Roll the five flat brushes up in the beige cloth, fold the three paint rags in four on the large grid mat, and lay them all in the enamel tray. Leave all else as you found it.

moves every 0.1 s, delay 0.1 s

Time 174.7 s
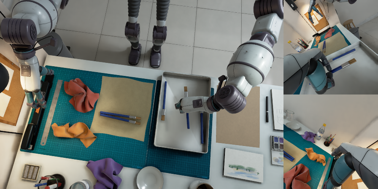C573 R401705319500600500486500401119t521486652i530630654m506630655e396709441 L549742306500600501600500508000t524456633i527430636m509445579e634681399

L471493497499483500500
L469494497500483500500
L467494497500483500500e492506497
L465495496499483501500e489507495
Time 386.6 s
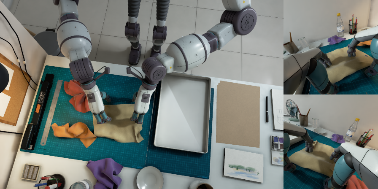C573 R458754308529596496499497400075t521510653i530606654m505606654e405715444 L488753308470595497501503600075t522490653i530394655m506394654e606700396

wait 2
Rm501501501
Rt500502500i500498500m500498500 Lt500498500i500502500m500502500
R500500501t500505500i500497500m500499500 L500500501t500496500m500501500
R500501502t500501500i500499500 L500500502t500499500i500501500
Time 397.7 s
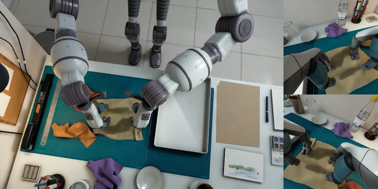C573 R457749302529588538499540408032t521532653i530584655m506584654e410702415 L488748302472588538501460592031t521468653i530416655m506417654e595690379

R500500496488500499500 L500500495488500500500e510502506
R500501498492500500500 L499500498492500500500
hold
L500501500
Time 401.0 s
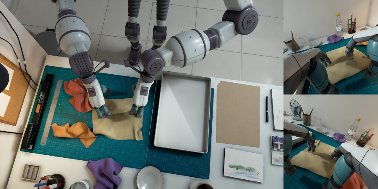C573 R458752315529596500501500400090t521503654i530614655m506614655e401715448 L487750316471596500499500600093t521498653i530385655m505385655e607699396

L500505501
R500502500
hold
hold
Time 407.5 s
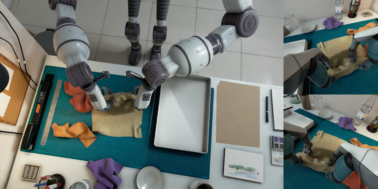C573 R460751323529586541501542409022t522537653i530575654m506585655e404709431 L489750323470586541499457590018t523461652i530426654m505420654e604695389

R502500496515500501500 L502500496515500500500t499498500
R501500496514500500500t500505499 L501500496515500500500t499498500m500503500
R501500497514500500500t500506499i500497499 L501499496514500500500t499496499i500501500
R501500497515500501500t500503499i500499500 L502499497514500500500t500495499i500502500m500504499
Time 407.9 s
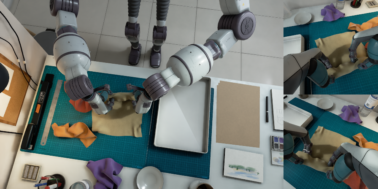C573 R461750322529576559501561421019t522539652i530573654m506585655e409705419 L490749322470575559500438579014t522459653i530427653m506422654e598692384

R502500497514500501500t500502500 L502499497513500500500t500497499i500501500
R501500498508500500500 L501499497508500500500t500501500i500499500
R501501500503500500500t500502500i500499500 Lt499501500i500499500
Rt500504499i500498499m500499500
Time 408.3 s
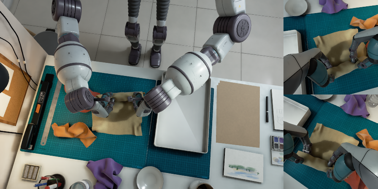C573 R461750321529564571500574433014t522542652i530572654m506582654e414700410 L490749322470564571500426567008t522456652i530428653m506426654e593691380

Rt500505499i500497499 L500500501500500499500
Rt500505499m500498500
R500501500i500498500 Lt500499500i500501500m500501500
Rt500504499m500497499
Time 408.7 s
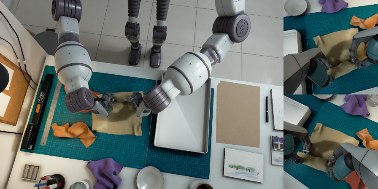C573 R461749321528564571500574433011t522544652i530570653m506582654e414700410 L490748322470564571499426567010t521457652i530427654m506426653e592691380

Ri500498500 Lt500500501
Rt500505499m500497499
hold
Rm500496499 L500500500
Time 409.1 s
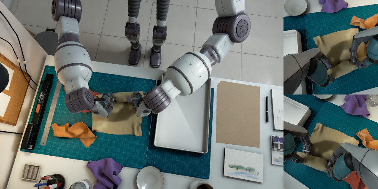C573 R461749321528564571500574433010t522545652i530568653m506582654e414700410 L490749322470564571499426567009t521457653i530428654m506426654e592691380

Ri500499500 L500499501498500500500t500501500i500498501m500499501
L500498502497500500500t500504500i500495501m500496501
Rt500505499 L500498503496500500500t500509501i500491501m500492501
Ri500499500 L500498503496500500500t500504500i500496500m500497500
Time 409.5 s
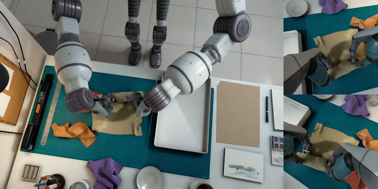C573 R461749321529564571500574433009t522545652i530567653m506582655e414700410 L490748322470566569499427569012t521458653i530426654m506425654e593691380

Rm500495499 L500498503496500500500t500505500i500495500m500496500
Rt500506498 L500498502497500500500t500501500i500499500m500499500
Ri500498499 L500498502497500500500t500505500i500495500m500495500
Rm500495498 L500498502494500500500t500502500i500498500m500498500
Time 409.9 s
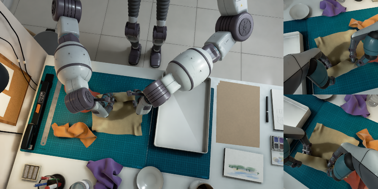C573 R461749321529564571500574433009t522545652i530567653m506582655e414700410 L490747323470569566499431572024t521464653i530420654m506420654e596692382

L500499501489500500500t500505500i500495500m500495500
Ri500499500 L500500501486500500500t500502500i500498500m500498500
L499500502484500500500t500505500i500495500m500496500
L500500502484500500500t500502500i500498500m500499500e517502510
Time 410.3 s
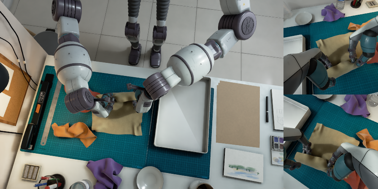C573 R461749321529564571500574433008t522545652i530566653m506582655e414700410 L490747323471578556499442581032t521468653i530415654m506415655e600692384

L499500502484500500500t500505500i500495500m500496500
L500500501483500500500t500502500i500498500m500498500
L500501502483500500500t500505500i500496500m500495500
L500501502483500500500t500507500i500494500m500493500
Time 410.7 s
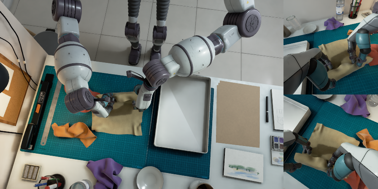C573 R461750321529564571500574433008t522545652i530566653m506581655e414701410 L490748323471589536499462593040t521472653i530411655m506412655e606694389

L500501503483500500500t501507500i500494500
L499501504483500500500
L500500505482500500500e511507516
L500500505482500500500t500501500
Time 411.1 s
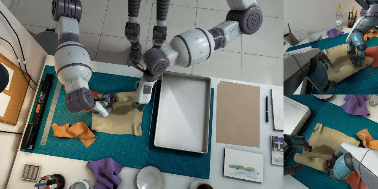C573 R461749321529564571500574433008t522545652i530566653m506581655e414701410 L490748323471594516499483599053t521478653i530405655m506405655e610697395

L500501504482500500500
L499502504482501500500
L500502505481500500500
L500501504481500500500t500499500i500501500m500501500
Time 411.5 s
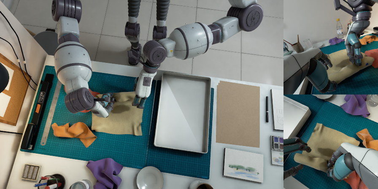C573 R461750321529564571500574433008t522545652i530566653m506581655e414701410 L490748323471595489499512599055t522480653i530405655m506405655e614700402

L499502503482500500500e502511519
L499502502483500500500
L500503502483500500500t500496500i500503500m500501500
L500503502483500500500t500499500i500501500
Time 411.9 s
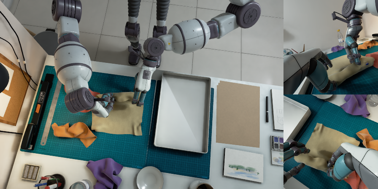C573 R461749321529564571500574433008t522545652i530566653m506581655e414701410 L490747324471589465499537593053t522479653i530405655m506405655e615705410

L500502502482500500500
L500502502485500500500t500496500i500502500m500502500e498509514
Lt500501500i500501500m499500500
Lt500497500i500502500m500501500
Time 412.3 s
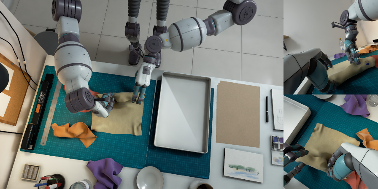C573 R461749321529564571500574433008t522545652i530566653m506581655e414701410 L490747324471579445500557582050t522477653i530407655m506407655e614709418

Lt499500500i500499500
Li500499500
hold
hold
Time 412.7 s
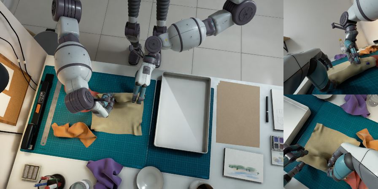C573 R461750321529564571500574433008t522545652i530566653m506581655e414701410 L490748324471578444499559581048t521476653i530408655m506407655e614710418

Li500501500
hold
hold
hold
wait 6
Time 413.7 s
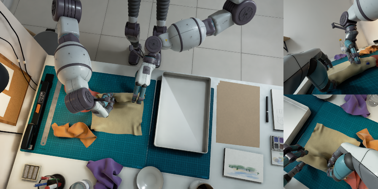C573 R461750321529564571500574433008t522545652i530566653m506581655e414701410 L490748324471578444499558581048t521476653i530408655m506407655e614710418

Lt501500500
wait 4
Lt500499500
hold
hold
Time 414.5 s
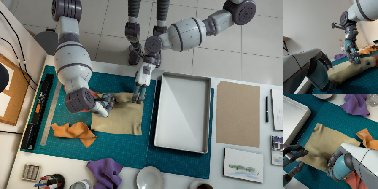C573 R461750321529564571500574433008t522545652i530566653m506581655e414701410 L490748324471578444499558581048t522476653i530408655m506407655e614710418

Lt499500500
hold
hold
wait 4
Lt500500501
